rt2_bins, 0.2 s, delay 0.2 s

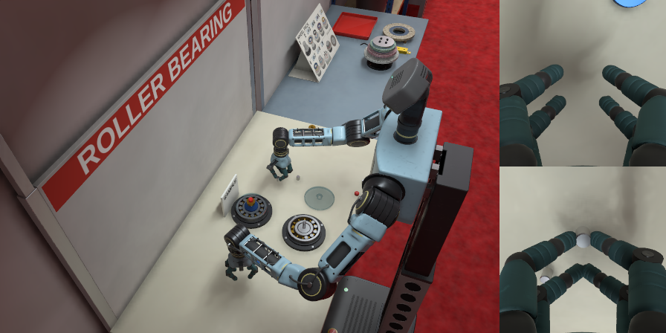R 520 -194 48, 0 0 -100, 97 -25 0, 9, tips 19 -12 130, 19 13 131, -19 5 127, -19 -5 127. L 470 331 83, 0 0 -100, -87 -49 0, 37, tips 18 27 131, 19 -27 131, -19 -26 131, -19 26 131. Base. Camera 49 1047 1499, 31 -62 -72, -92 -40 -5

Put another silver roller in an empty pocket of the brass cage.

0 100 152 130 128 128 135 255 128 128 128 128 128 128 128 128 128 128 128 128 128 128 128 128 128 128 170 128 128 128 128 128 128 128 128 128 128 128 128 128 128 128
